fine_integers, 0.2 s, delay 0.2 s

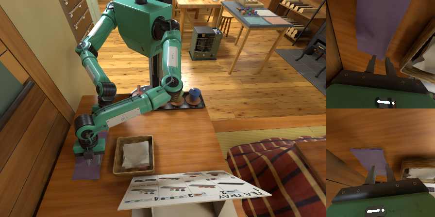R 659 291 68, 51 22 -83, -65 73 -21, 28. L 791 405 71, 26 7 -96, -76 63 -16, 28. Base. Camera 788 784 725, -51 -40 -76, -64 76 2
65880,29092,6776,-9751,23569,60,2776,79101,40488,7103,-12520,25813,-732,2796,0,0,0

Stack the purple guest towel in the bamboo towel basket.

64552,27099,7957,-8473,25314,-365,3176,79033,39278,8201,-16017,24828,-446,2796,19,-13,-1
